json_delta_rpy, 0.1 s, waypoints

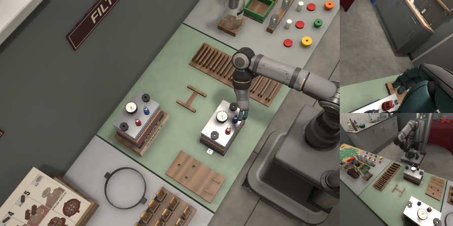R 363 171 1016, 0 0 -100, -51 86 0, 45, tips 12 11 104, 18 70 105, 3 68 105. Base. Camera 220 682 2215, 28 -28 -92, -83 -56 -8

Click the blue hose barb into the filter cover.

{"arm": {"position": {"x": -15.4, "y": -10.7, "z": 43.7}, "rotation": {"roll": -0.5, "pitch": 0.2, "yaw": -0.6}, "grip": 0.74, "thumb": {"thumb_x": 0.6, "thumb_y": -8.9, "thumb_z": 0.2}, "index": {"index_x": 0.2, "index_y": 6.6, "index_z": 0.1}, "middle": {"middle_x": 0.6, "middle_y": 7.4, "middle_z": 0.2}}, "base": {"forward": -0.1, "left": 0.1, "turn_left": 0.0}}
